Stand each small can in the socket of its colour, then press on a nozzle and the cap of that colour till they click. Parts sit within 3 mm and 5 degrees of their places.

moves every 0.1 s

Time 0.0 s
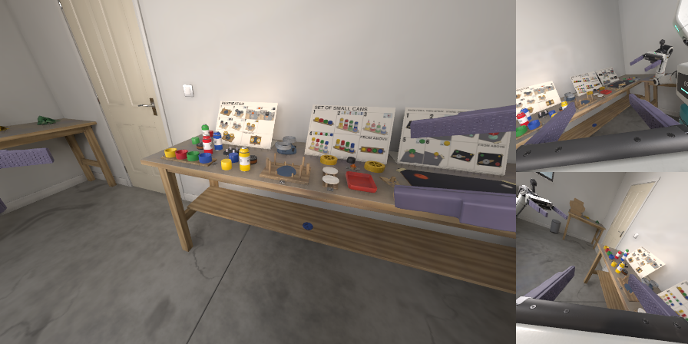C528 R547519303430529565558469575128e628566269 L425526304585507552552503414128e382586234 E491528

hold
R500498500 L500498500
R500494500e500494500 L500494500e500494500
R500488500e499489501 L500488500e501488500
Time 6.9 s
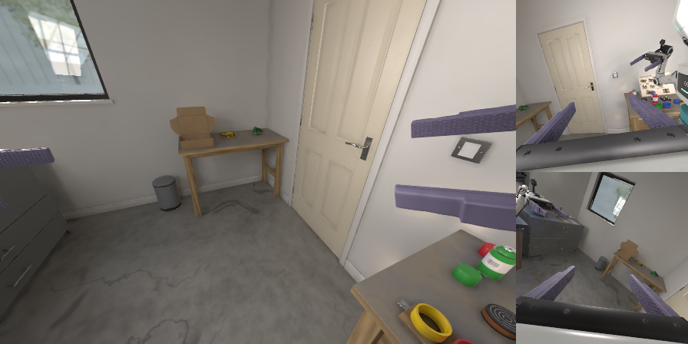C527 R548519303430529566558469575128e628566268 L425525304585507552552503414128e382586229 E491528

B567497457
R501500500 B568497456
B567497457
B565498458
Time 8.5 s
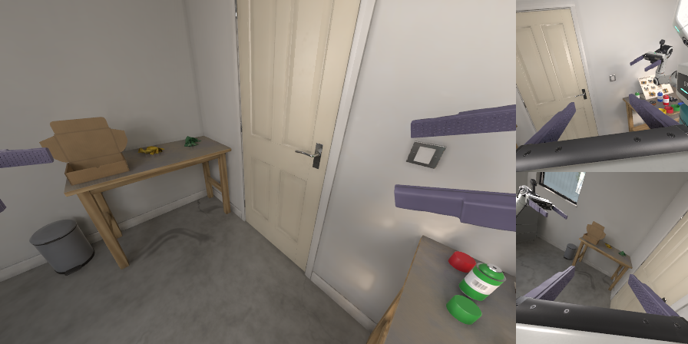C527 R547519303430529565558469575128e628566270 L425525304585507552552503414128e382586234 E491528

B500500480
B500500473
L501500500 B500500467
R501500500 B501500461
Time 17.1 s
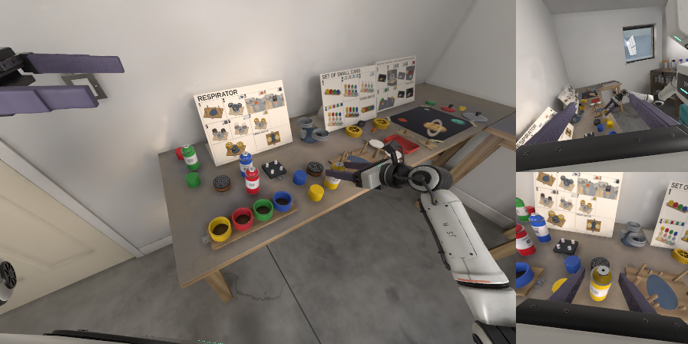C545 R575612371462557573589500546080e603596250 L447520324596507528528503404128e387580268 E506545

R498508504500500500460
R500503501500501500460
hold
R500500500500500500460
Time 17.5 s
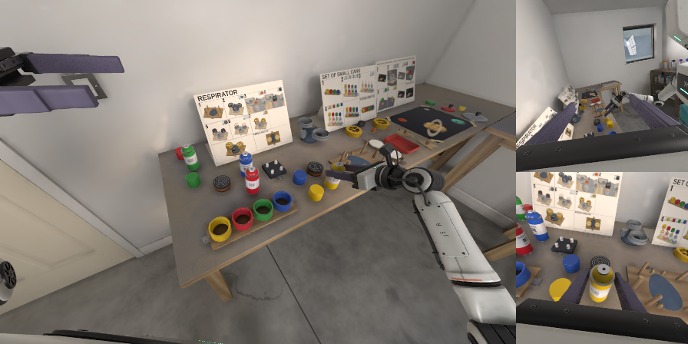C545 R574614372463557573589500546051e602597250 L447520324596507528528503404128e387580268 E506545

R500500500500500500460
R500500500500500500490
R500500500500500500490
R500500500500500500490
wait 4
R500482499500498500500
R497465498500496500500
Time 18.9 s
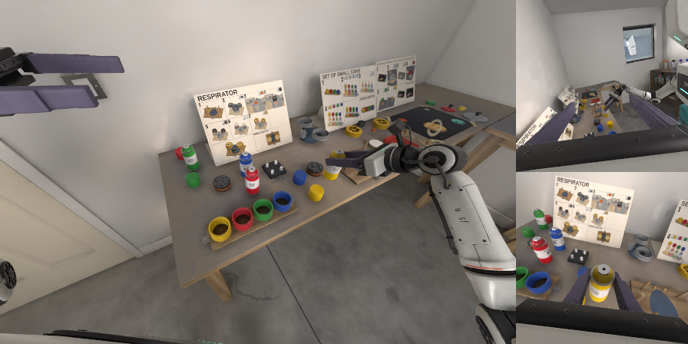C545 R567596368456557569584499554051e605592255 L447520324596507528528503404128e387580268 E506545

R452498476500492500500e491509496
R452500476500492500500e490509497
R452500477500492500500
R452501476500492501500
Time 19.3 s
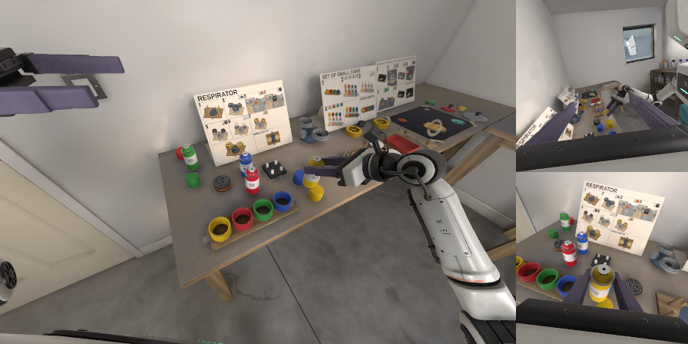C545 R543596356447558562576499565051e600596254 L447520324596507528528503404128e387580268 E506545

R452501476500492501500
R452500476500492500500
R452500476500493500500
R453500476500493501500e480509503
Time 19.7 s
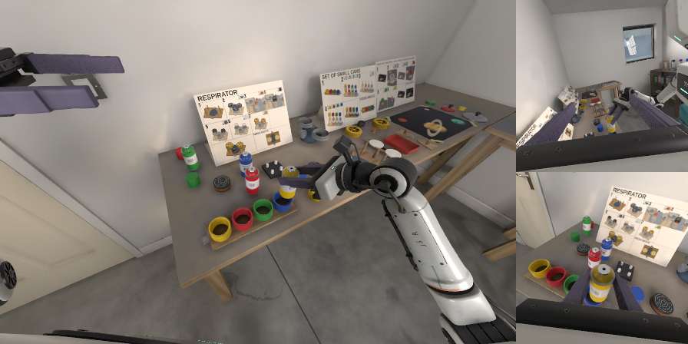C545 R521596345441558556568499573051e594599255 L447520324596507528528503404128e387580268 E506545

R453500476500492501500e478508503
R453500476500492500500e479506505
R453500476500492500500e478505506
R453501476500492500500
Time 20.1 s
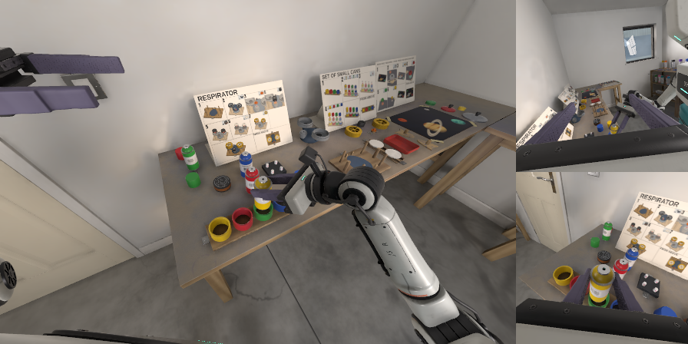C545 R500596335434558549559499581051e584603257 L447520324596507528528503404128e387580268 E506545

R453500476500493500500
R453500476500493500500
R453501476500493501500
R456502478500493501500
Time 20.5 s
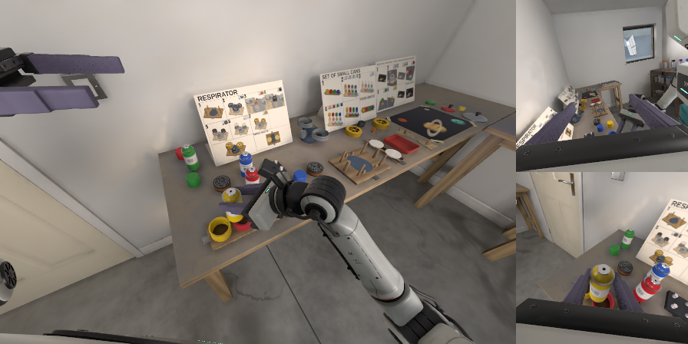C545 R479597324430558542550499586051e573604259 L447520324596507528528503404128e387580268 E506545

R468506483500494500500
R481509490500496500500
R492506495
hold
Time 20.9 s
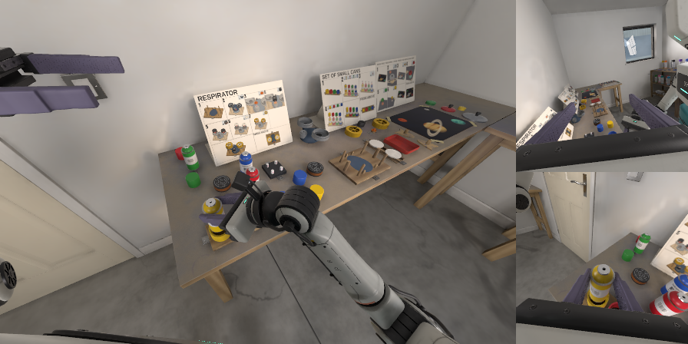C545 R469600319427558537545499589051e568605259 L447520324596507528528503404128e387580268 E506545

hold
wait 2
R501504500
R502509500500500501500
R501511500e502504491
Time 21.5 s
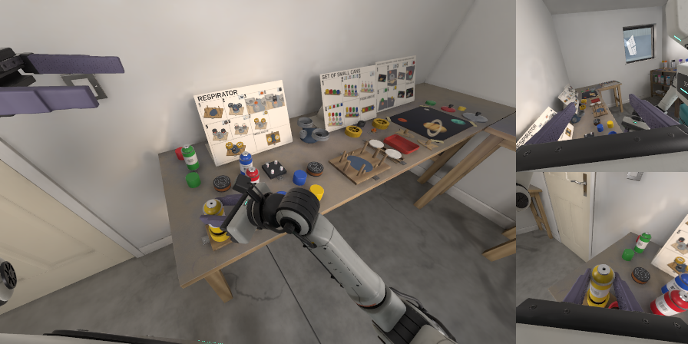C545 R470602319427557537545499589051e570605257 L447520324596507528528503404128e387580268 E506545

R501511500e500504492
R500514500
R500518500
R500517500
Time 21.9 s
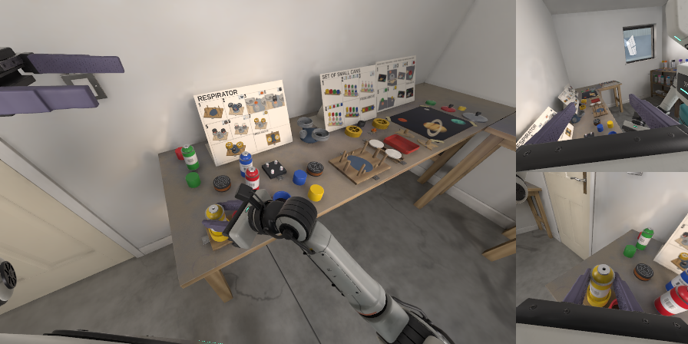C545 R470607319427557537545500589051e570607254 L447520324596507528528503404128e387580268 E506545

R500512500
R500506500
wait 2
R501501500500500500512
R501500500
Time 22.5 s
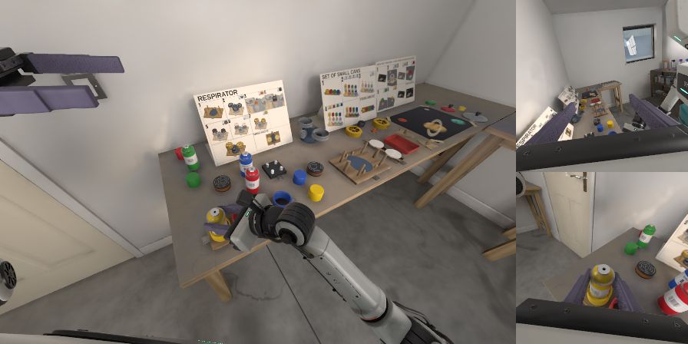C545 R470611319426557537545500589051e571608252 L447520324596507528528503404128e387580268 E506545

hold
R500500500
hold
hold
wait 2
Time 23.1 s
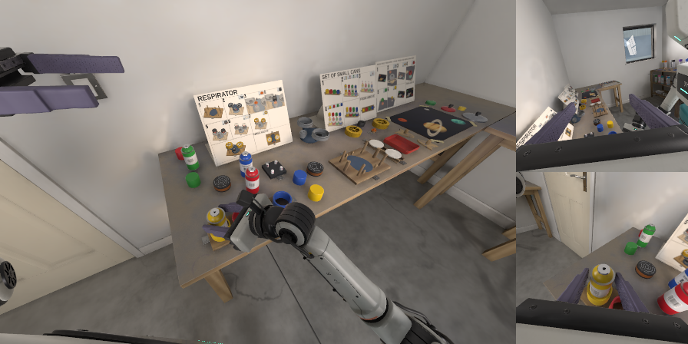C545 R470611319426557537545500589063e571608252 L447520324596507528528503404128e387580268 E506545

R500483500500501500500
R501466501500503500500
R504457506500504499500
R509458512499505499517
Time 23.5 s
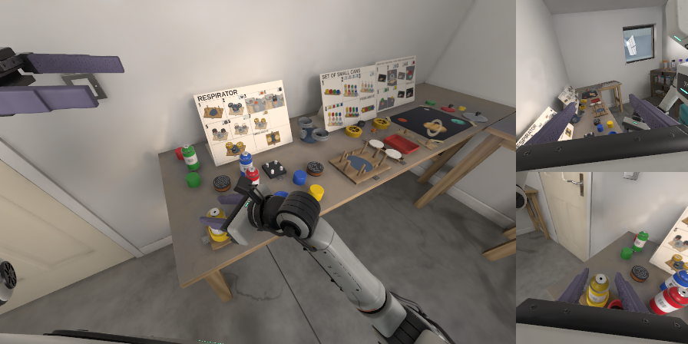C545 R471599320428557540548499588063e568605258 L447520324596507528528503404128e387580268 E506545

R518470523499506500500
R527485534500508500500e504492511
R531497539500508500500e509495506
R532504540500507500500e513496504
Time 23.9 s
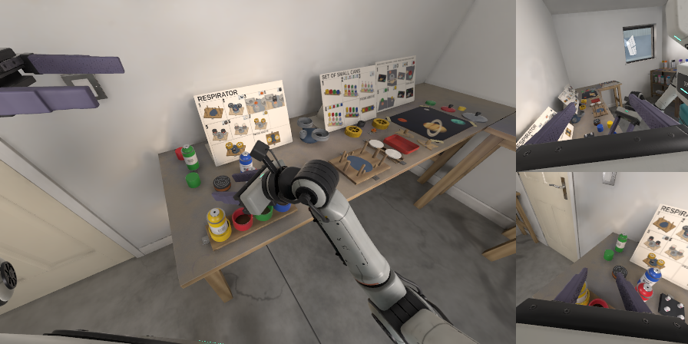C545 R481591333433558547557500582079e569601265 L447520324596507528528503404128e387580268 E506545

R533507540501507500500
R532507540501508500500
R531509540500508500500
R527511537500507500500
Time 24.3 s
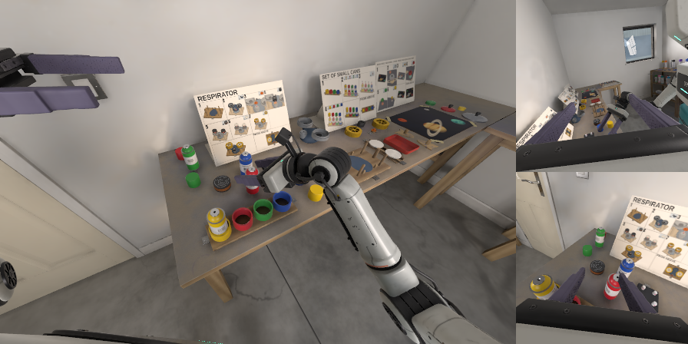C545 R495594351439557554566500575080e575599267 L447520324596507528528503404128e387580268 E506545

R515514527500505500500
R503515515501503499500
R499510506501502499500
R499503501500501500500
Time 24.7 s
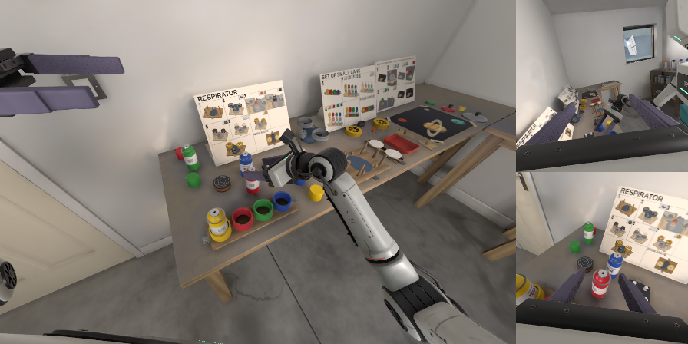C545 R499600359442558557570500572080e575599267 L447520324596507528528503404128e387580268 E506545

R500500500
hold
hold
R497511505
R494522509
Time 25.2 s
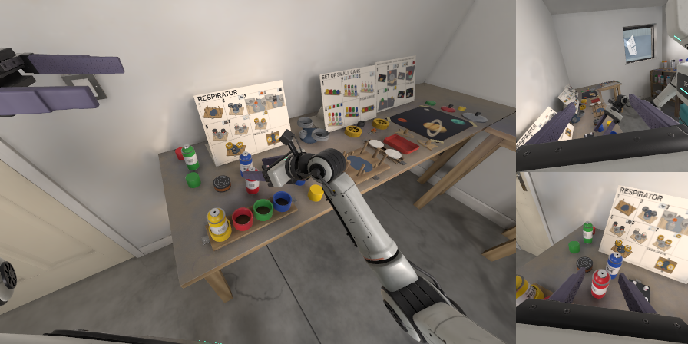C545 R498602360442558557570500571080e575599267 L447520324596507528528503404128e387580268 E506545

R492525509501500500500e491506495
R492523508
R493519507
R495514506500500500460
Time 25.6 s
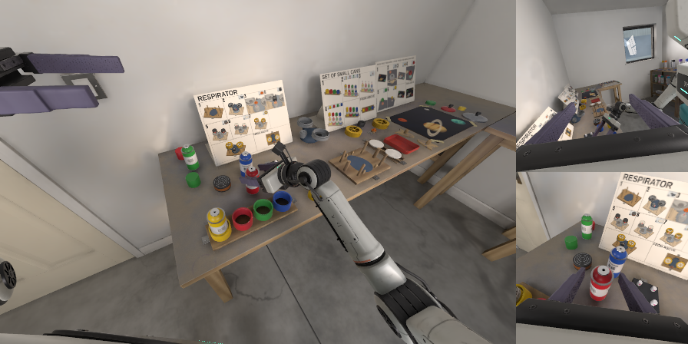C545 R495612364442557558570499571080e571600266 L447520324596507528528503404128e387580268 E506545

R497508503500500500460
R499502501500500500460
R500501500500500500460
R500500500500500500460
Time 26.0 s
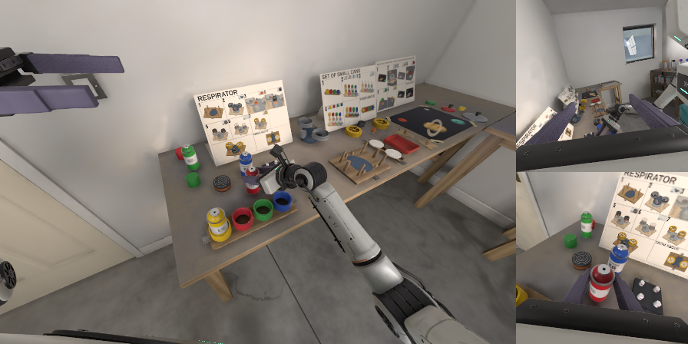C545 R494614365442557558570499572051e571600266 L447520324596507528528503404128e387580268 E506545

R500500500500500500490
R500500500500500500490
R500500500500500500490
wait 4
R499483499500497500500
R498467494500494500500
R495464479500490500500
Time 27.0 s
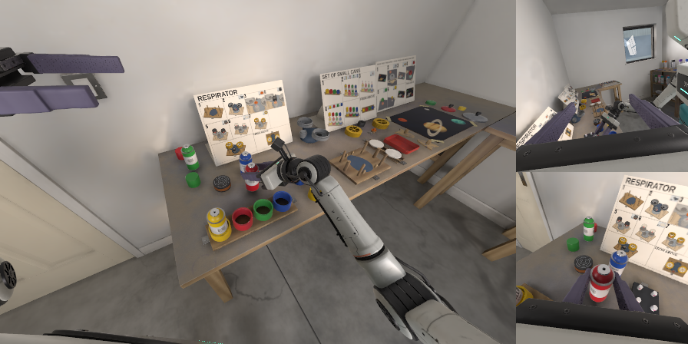C545 R494607364439557555567499575051e572598269 L447520324596507528528503404128e387580268 E506545

R492472463500486500500
R490482453500485501500e511504492
R489491448500486501500e509508486
R488496447500486500500e509508485
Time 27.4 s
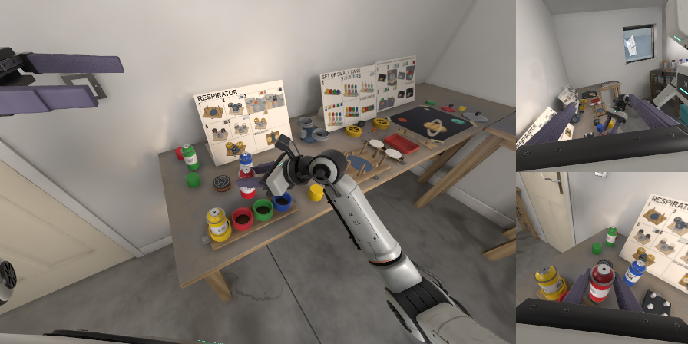C545 R490598345429557542550499587051e577599266 L447520324596507528528503404128e387580268 E506545

R489498450500487500500
R492503463499490500500
R495508477499493500500
R497506489
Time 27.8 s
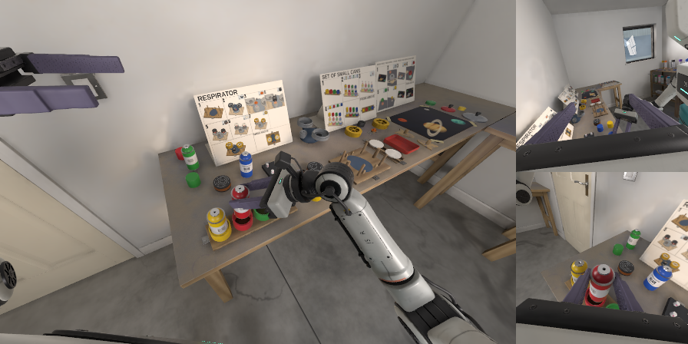C545 R487599328424558530536499593051e580601261 L447520324596507528528503404128e387580268 E506545

hold
hold
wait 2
R500504500500500501500
R500508500
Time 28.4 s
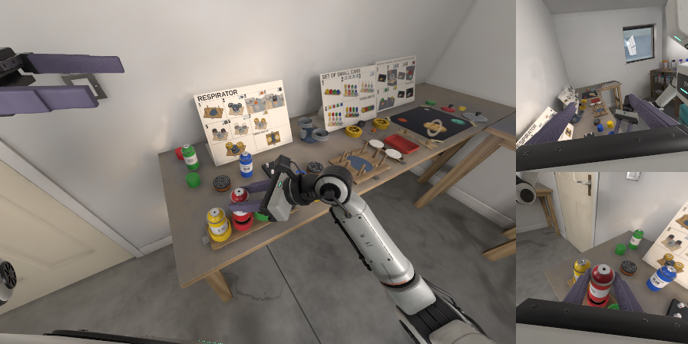C545 R486601327423557529536500593051e580602260 L447520324596507528528503404128e387580268 E506545

R501510500
R501512500
R500516500
R500518499
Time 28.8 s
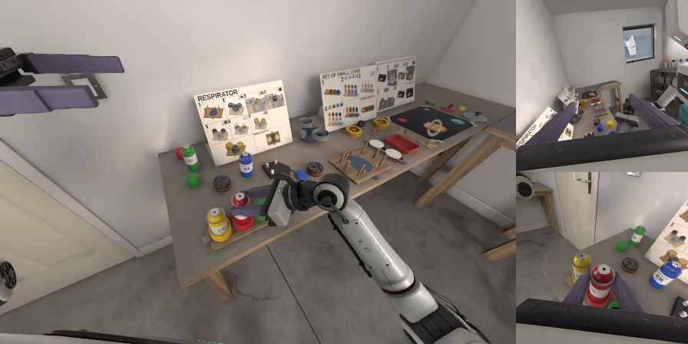C545 R486606327423557529536500593051e581603257 L447520324596507528528503404128e387580268 E506545

R500515499
R500511500
R500506500
hold
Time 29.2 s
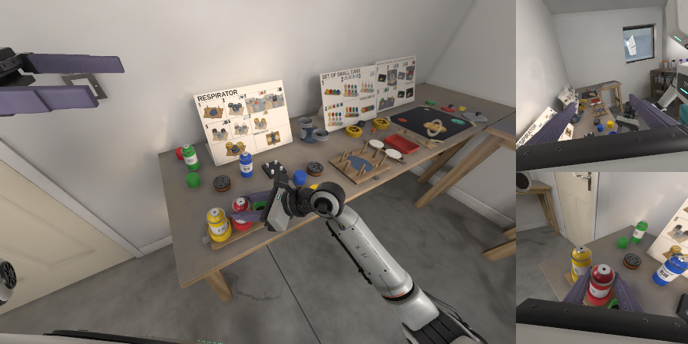C545 R486611328423557529536500593051e582604255 L447520324596507528528503404128e387580268 E506545

hold
R500501500500500500512
R500500500
hold
hold
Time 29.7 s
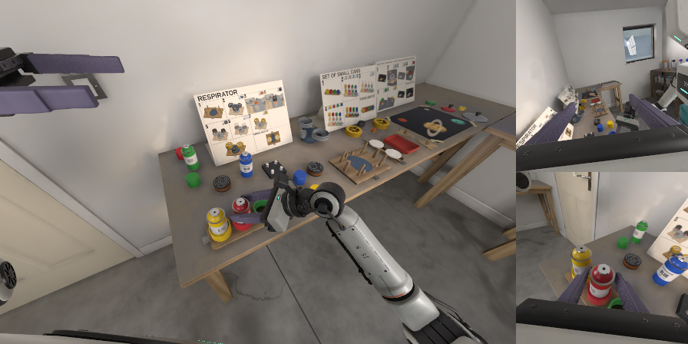C545 R486611327423557530536500593063e582604255 L447520324596507528528503404128e387580268 E506545

hold
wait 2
R500483500500502500500
R500465502500504500500e493496511
R501457508500507500500
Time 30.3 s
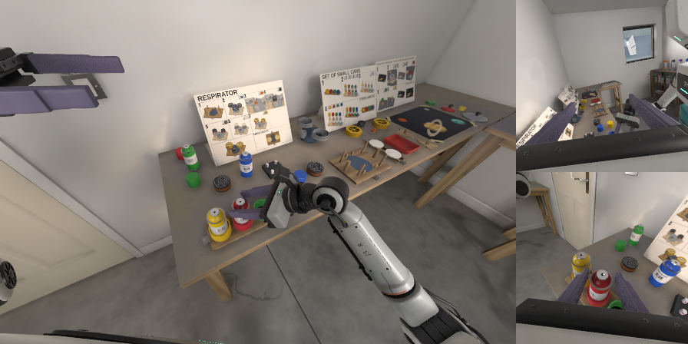C545 R486604328424557532538500592063e580604257 L447520324596507528528503404128e387580268 E506545

R502458516500509501517
R505470531501511501500
R507485545501513501500
R507497552501513501500
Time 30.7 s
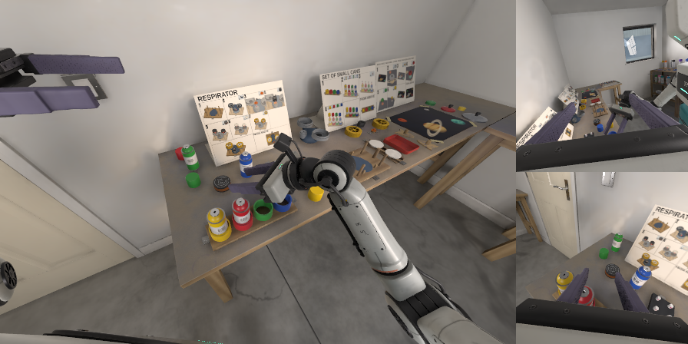C545 R488591338429556543551500586063e576599266 L447520324596507528528503404128e387580268 E506545

R508504553501512501500e486494513
R509506553501512501500
R508508552501513501500
R507510551502513501500
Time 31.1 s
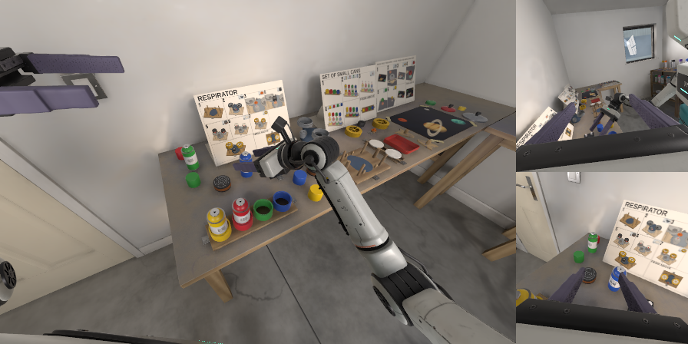C545 R492593364438554557568500573080e570595273 L447520324596507528528503404128e387580268 E506545

R506512547502511501500
R502514534501508500500
R498515519501505500500
R497510508501503500500
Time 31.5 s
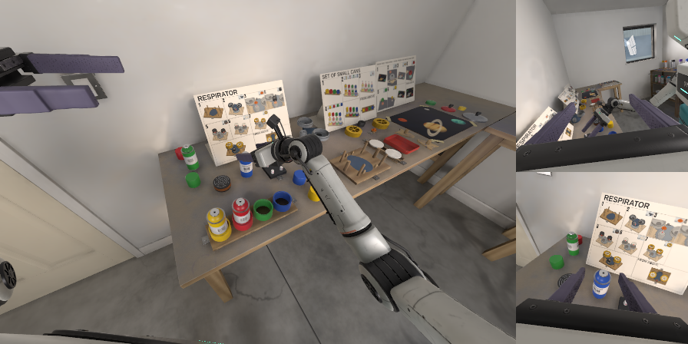C545 R492599379445553565576500565080e565592276 L447520324596507528528503404128e387580268 E506545

R499505502
hold
hold
hold
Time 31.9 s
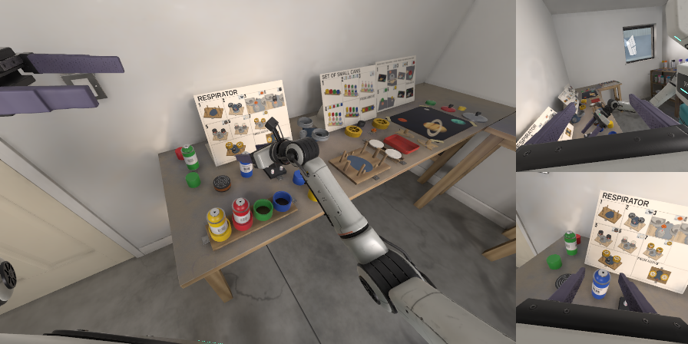C545 R492600380446553565577500564080e564593276 L447520324596507528528503404128e387580268 E506545

R497511506
R494521512
R492524513
R493522511
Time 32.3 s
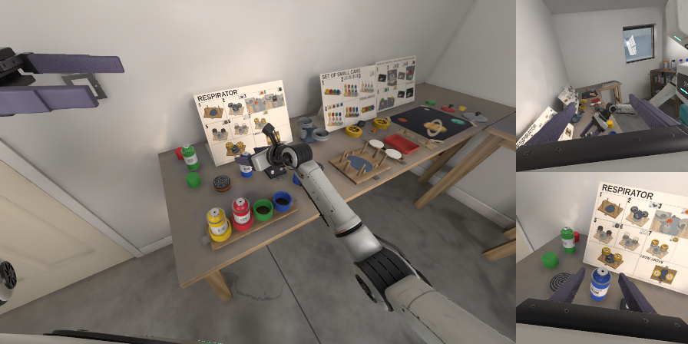C545 R490607384446553565577500564080e562592277 L447520324596507528528503404128e387580268 E506545

R493519508
R495514506500500500460
R497508504500500500460
R499503501500500500460
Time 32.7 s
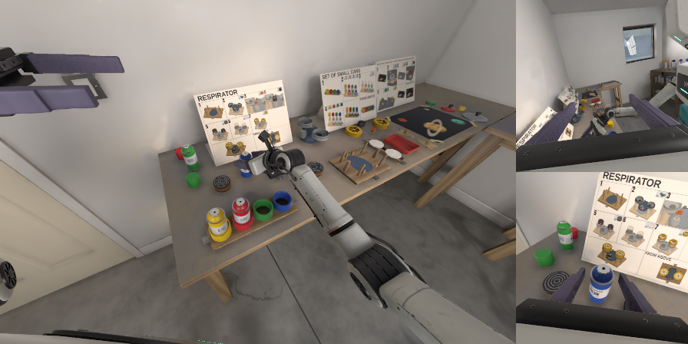C545 R488613387446553565577500564080e559591278 L447520324596507528528503404128e387580268 E506545

hold
R500500500500500500460
R500500500500500500490
R500500500500500500490
R500500500500500500490
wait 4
R506487493e503505495
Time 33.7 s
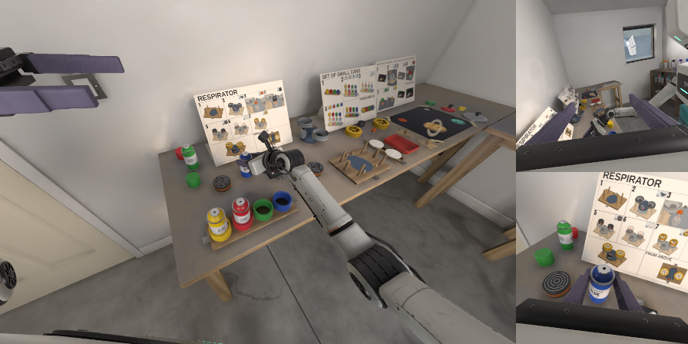C545 R488614387446553565577500564051e559591278 L447520324596507528528503404128e387580268 E506545

R513474484
R522473473
R530479465
R533483461
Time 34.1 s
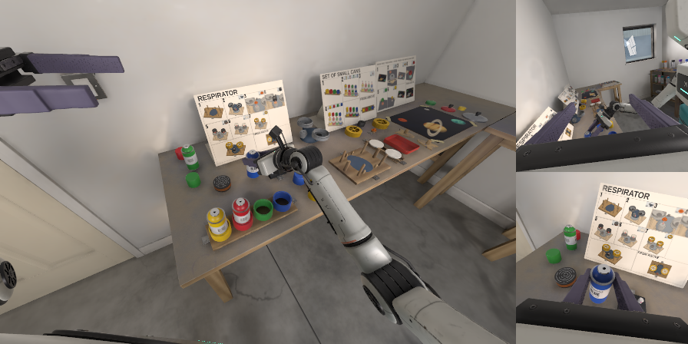C545 R497604376446553566577499564051e568597271 L447520324596507528528503404128e387580268 E506545

R533484460
R533485459500500500500
R533486460
R533489460e527508470
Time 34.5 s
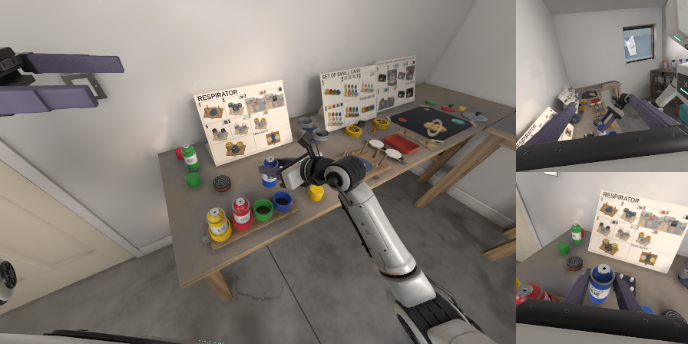C545 R512597358447553566577499563051e582602260 L447520324596507528528503404128e387580268 E506545

R530493462e525506469
R520504475
R509514489500500500500
R503512497
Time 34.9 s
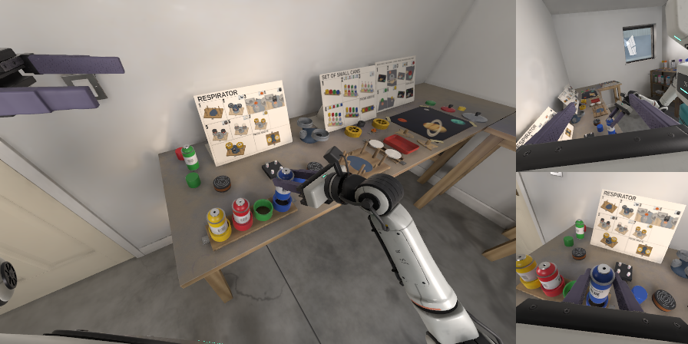C545 R521598347446553566577499563051e589604249 L447520324596507528528503404128e387580268 E506545

R501504499
hold
hold
hold
R500505499
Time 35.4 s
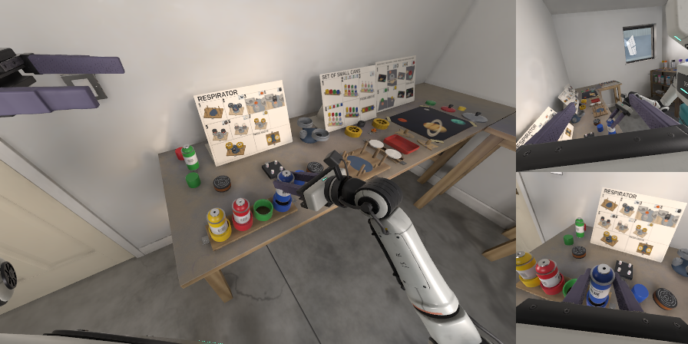C545 R521600347446553566577499563051e589605247 L447520324596507528528503404128e387580268 E506545

R500512499
R501517500
R501520500
R500519500
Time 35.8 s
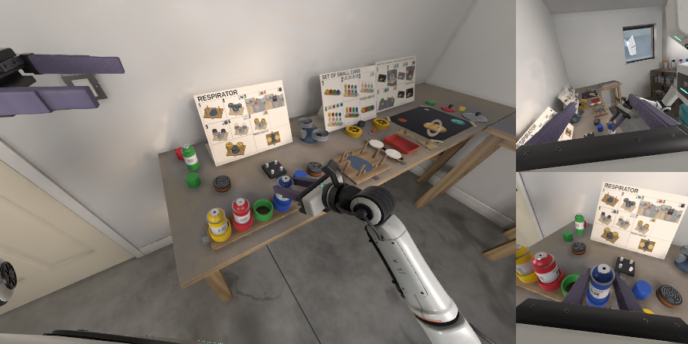C545 R521607346446553566577500564051e590606243 L447520324596507528528503404128e387580268 E506545

R500515500
R500509499
hold
R500500500
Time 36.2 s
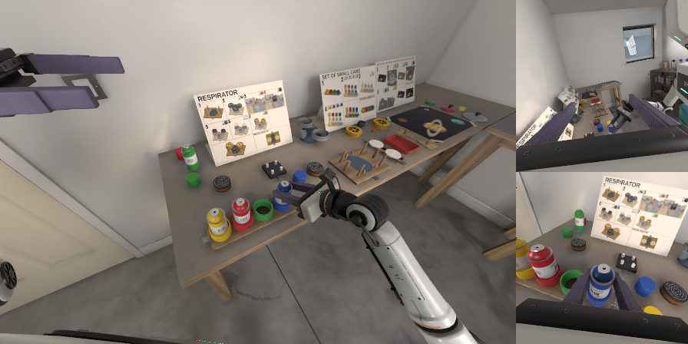C545 R521611346446553566577499563051e590607241 L447520324596507528528503404128e387580268 E506545

hold
R500500500500500500512
hold
R500499500
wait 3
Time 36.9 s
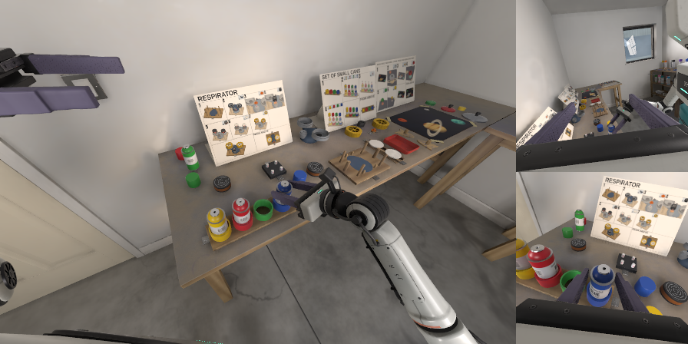C545 R521611346446553566577499563063e590606241 L447520324596507528528503404128e387580268 E506545

hold
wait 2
R500485500500499500500 L497511510498497502460
R501469499500498500500 L494524522497494504460
R508464493500495500500 L492532529496492506460
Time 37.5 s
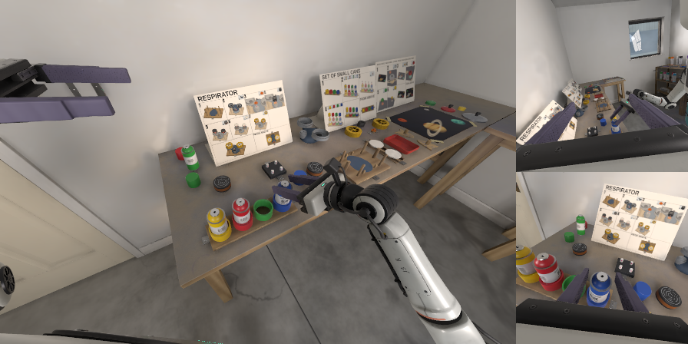C545 R521604346445553565576499565063e591605245 L445525329594511532532502405128e387581266 E506545

R517465486500493500500 L491537533494490507500
R526472479499491500500e529486498 L491539535494489507467
R531480475499490500500 L490539535494489507500
R532485474500490500500 L489539535494489507500
